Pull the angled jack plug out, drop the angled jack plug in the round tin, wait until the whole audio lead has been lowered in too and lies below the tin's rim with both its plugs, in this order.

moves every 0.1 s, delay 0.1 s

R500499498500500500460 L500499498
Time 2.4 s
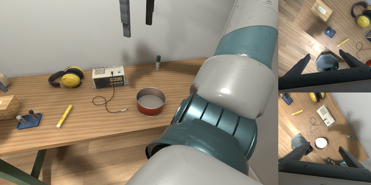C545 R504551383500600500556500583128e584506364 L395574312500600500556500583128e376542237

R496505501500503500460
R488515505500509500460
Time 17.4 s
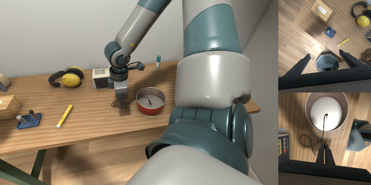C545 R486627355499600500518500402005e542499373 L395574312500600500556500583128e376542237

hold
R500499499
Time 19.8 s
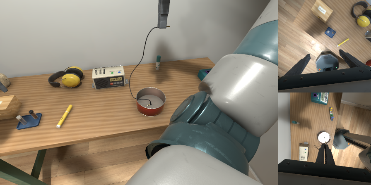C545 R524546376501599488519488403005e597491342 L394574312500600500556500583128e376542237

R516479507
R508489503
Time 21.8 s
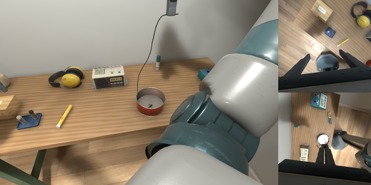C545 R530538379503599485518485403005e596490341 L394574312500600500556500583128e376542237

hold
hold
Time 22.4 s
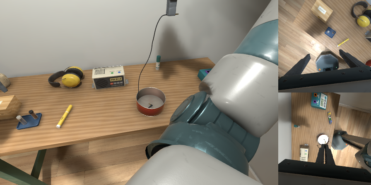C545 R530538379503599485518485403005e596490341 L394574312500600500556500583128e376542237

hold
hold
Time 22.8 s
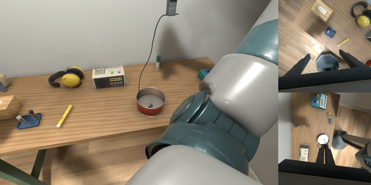C545 R530538379503599485518485403005e596490341 L394574312500600500556500583128e376542237

hold
hold
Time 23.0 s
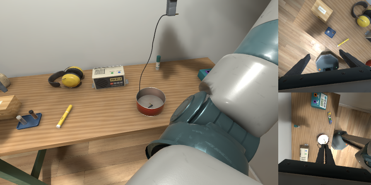C545 R530538379503599485518485403005e596490341 L394574312500600500556500583128e376542237

hold
hold
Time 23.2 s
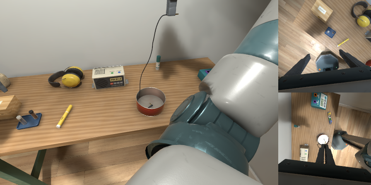C545 R530538379503599485518485403005e596490341 L394574312500600500556500583128e376542237

hold
hold
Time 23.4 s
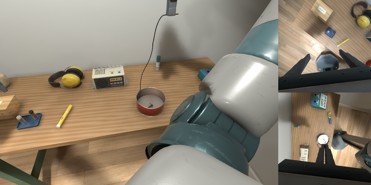C545 R530538379503599485518485403005e596490341 L394574312500600500556500583128e376542237

hold
hold
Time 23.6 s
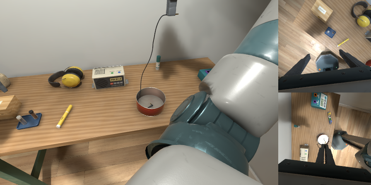C545 R530538379503599485518485403005e596490341 L394574312500600500556500583128e376542237

hold
hold
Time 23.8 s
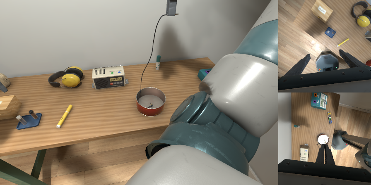C545 R530538379503599485518485403005e596490341 L394574312500600500556500583128e376542237

hold
hold
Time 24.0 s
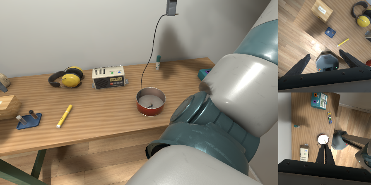C545 R530538379503599485518485403005e596490341 L394574312500600500556500583128e376542237

hold
hold
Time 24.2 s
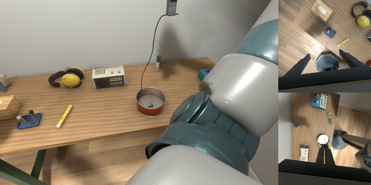C545 R530538379503599485518485403005e596490341 L394574312500600500556500583128e376542237

hold
hold
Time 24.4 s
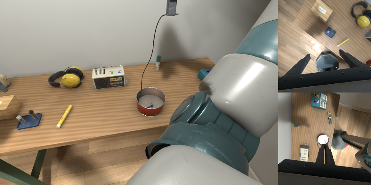C545 R530538379503599485518485403005e596490341 L394574312500600500556500583128e376542237

hold
hold
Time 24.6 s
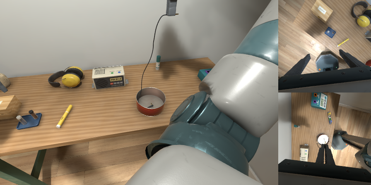C545 R530538379503599485518485403005e596490341 L394574312500600500556500583128e376542237

hold
R508502495501506499500
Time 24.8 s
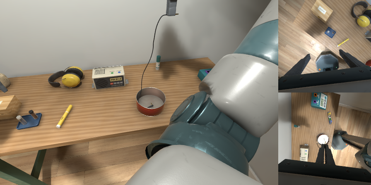C545 R530538379503599485518485403005e596490341 L394574312500600500556500583128e376542237

R517505492501511498500
R525511486501517498500e518501480
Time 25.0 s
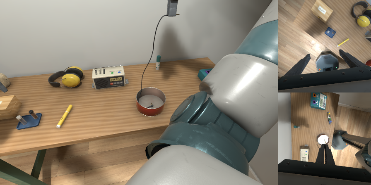C545 R532538379503599485515485402005e597490340 L394574312500600500556500583128e376542236

R528517481501519497500
R525522473501521497500
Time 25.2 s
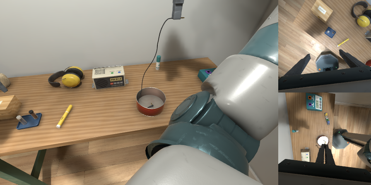C545 R536541377502599486504485401005e600490337 L395574312500600500556500583128e376542237

R520525467500521496500
R513526462501522497500e519501471
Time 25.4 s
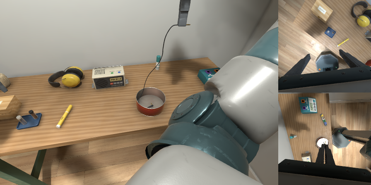C545 R541545372502599486491486401005e605491332 L394574312500600500556500583128e376542237

R506527459501522497500e520510480
R498527458502522497500e519517490
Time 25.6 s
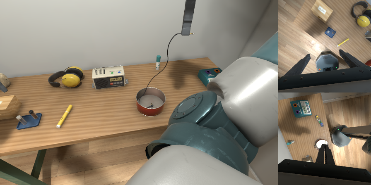C545 R542549367503599486481487403005e608491326 L394574312500600500556500583128e376542237

R492527459502521498500e514516496
R485527462502521498500e508512503
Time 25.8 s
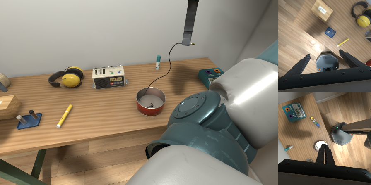C545 R543554360503599487467489406005e612493323 L394574312500600500556500583128e376542237

R480526465502521498500e503512512
R474527469502521498500e495508520
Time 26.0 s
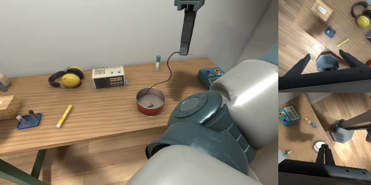C545 R540559354503599488455491411005e614496322 L394574312500600500556500583128e376542237

R470527473502522499500
R466527479501522499500
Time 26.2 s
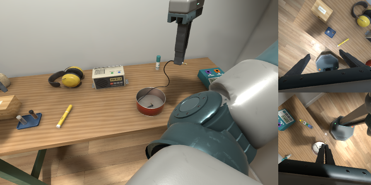C545 R535565347503599490441494419005e614497325 L394574312500600500556500583128e376542237

R463526484502522499500e470482524
R461527492502521500500e466488534
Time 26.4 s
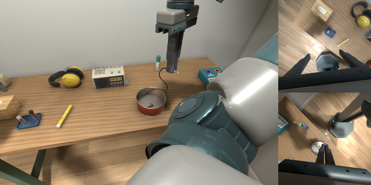C545 R529570343503599490431495428005e610494328 L394574312500600500556500583128e376542237

R460527499502521500500e462487535
R462527506502522500500
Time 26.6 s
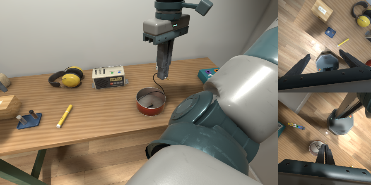C545 R522575342503600492422497437005e604491333 L394574312500600500556500583128e376542237

R464527511502522500500
R467527517503522500500
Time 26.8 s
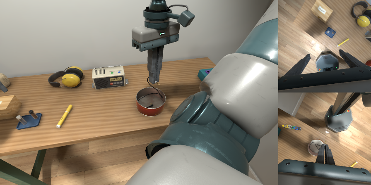C545 R516580343503600492414498449005e596488338 L394574312500600500556500583128e376542237

R471527522503522500500
R476527527503522500500e467503529
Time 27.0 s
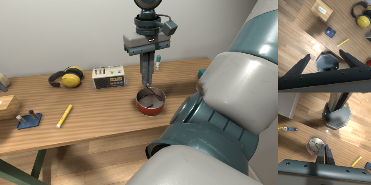C545 R510585346502600493408500461005e588484342 L394574312500600500556500583128e376542237

R482528530503522501500e475512530
R488528533503522501500e481512526
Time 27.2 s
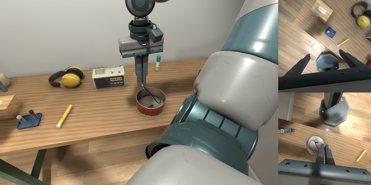C545 R507589350502600494405500470005e581483347 L395574312500600500556500583128e376542237

R495527534503522500500e481506519
R502527532503522500500
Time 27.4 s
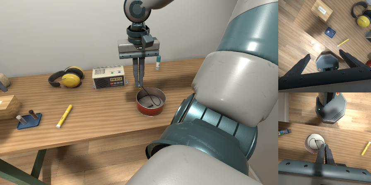C545 R504595357501600495401500487005e578486351 L395574312500600500556500583128e376542237

R507527530504521500500
R513527527504521500500
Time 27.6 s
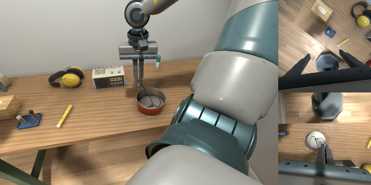C545 R504600363500600496400500500005e575487354 L395574312500600500556500583128e376542237

R518527524503522500500
R522527519502522500500
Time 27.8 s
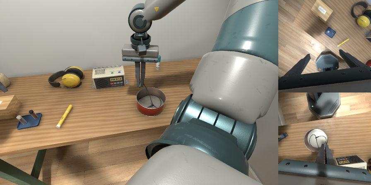C545 R506605368500600498401500513005e574487355 L395574312500600500556500583128e376542237

R525527513502522500500
R527526504502522499500
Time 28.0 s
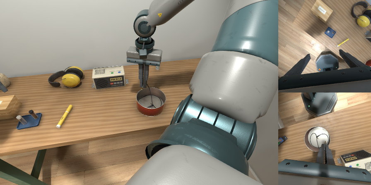C545 R510611371500600499404500527005e575489356 L395574312500600500556500583128e376542237

R527526497501522499500
R524526491501522500500
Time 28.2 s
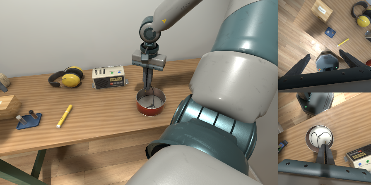C545 R514614372500600499407500537005e575489356 L395574312500600500556500583128e376542236

R521527487500522500500
R517527482500521500500
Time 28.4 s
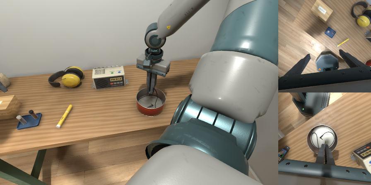C545 R519620371500600500415500552005e574489357 L395574312500600500556500583128e376542237

R512526480500521500500
R507523478500522500500
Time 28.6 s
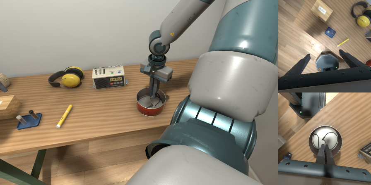C545 R521624369500600500420500560005e573489358 L395574312500600500556500583128e376542237

R502518478500522500500
R499512481500519500500
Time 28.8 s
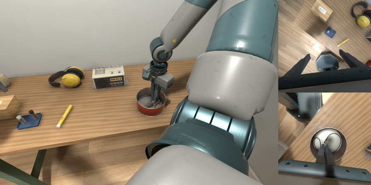C545 R523629365500600500429500570005e571491360 L395574312500600500556500583128e376542237

R497508484500516500500e499514511
R497504490500510500500
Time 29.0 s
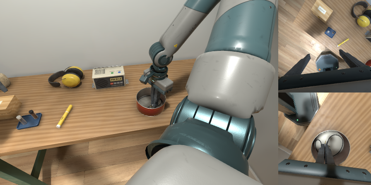C545 R523632361500600500440500580005e571493362 L395574312500600500556500583128e376542237

hold
hold
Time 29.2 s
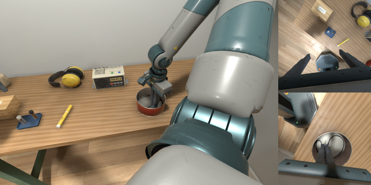C545 R522633360500600500444500583005e570495363 L395574312500600500556500583128e376542237

hold
hold
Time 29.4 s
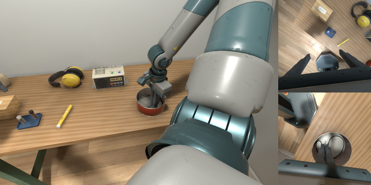C545 R522633360500600500445500584005e571495364 L395574312500600500556500583128e376542237

R501499499500500500515
R500499499500500500513
R500499499
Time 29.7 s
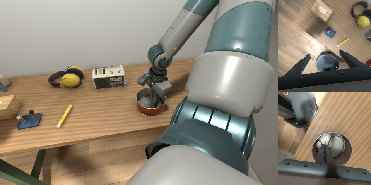C545 R522633360500600500445500584013e571495364 L395574312500600500556500583128e376542237

hold
R501492499
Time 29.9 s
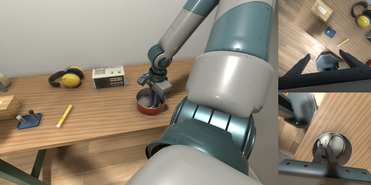C545 R522633360500600500445500584018e571495364 L395574312500600500556500583128e376542237

R501478500
R500462501
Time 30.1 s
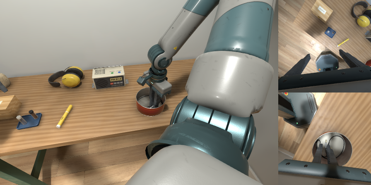C545 R522633360500600500445500584018e571495363 L395574312500600500556500583128e376542236

R499450502e513466462
R500444504500500500532e529476460
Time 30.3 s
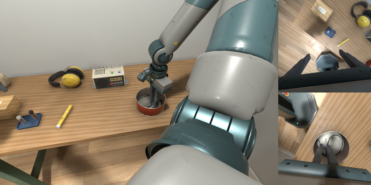C545 R522627360500600500445500584018e571489358 L395574312500600500556500583128e376542236

R502442508500500500500e544491463
R505442513e547501468
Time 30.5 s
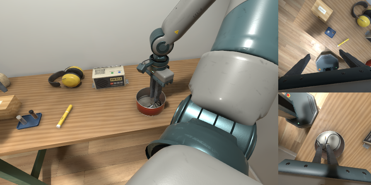C545 R522617361500600500445500584023e575483351 L395574312500600500556500583128e376542237

R507445518e546511476
R508450520e538515484
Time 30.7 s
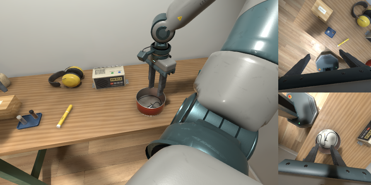C545 R522609363500600501445499584050e584483344 L395574312500600500556500583128e376542237

R507459519e525512489
R506471514e512505494
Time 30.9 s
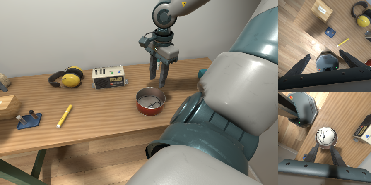C545 R524598367499600500445499584050e592485340 L395574312500600500556500583128e376542237

R503484507
hold
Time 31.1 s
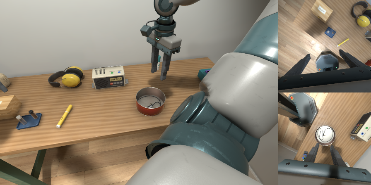C545 R525592370499600500445500584050e595486338 L394574312500600500556500583128e376542237

hold
hold
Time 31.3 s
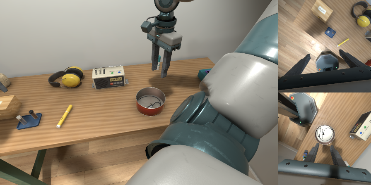C545 R525591371500600500445500584050e595486338 L394574312500600500556500583128e376542237

hold
R501499499
